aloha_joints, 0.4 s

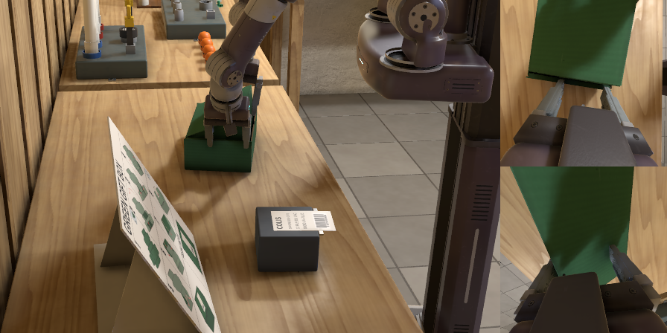R joints -23 43 18 99 -11 13 -57, 444 -35 908, 12 1 -99, 99 0 12, 94. L joints 6 23 75 50 41 42 -130, 443 128 887, 0 -44 -90, -100 1 0, 71. Torso joints 786. Base. Camera 321 1755 1568, 4 -91 -42, -100 -5 2
[0.101, 0.400, 1.311, 0.880, 0.714, 0.741, -2.266, 0.76, -0.405, 0.745, 0.323, 1.727, -0.186, 0.235, -0.990, 1.00, 0.786, 0.000, 0.000, 0.000]

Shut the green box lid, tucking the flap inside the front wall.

[0.092, 0.418, 1.308, 0.878, 0.695, 0.719, -2.244, 0.76, -0.435, 0.723, 0.318, 1.825, -0.209, 0.199, -0.933, 1.00, 0.785, 0.000, 0.000, 0.000]
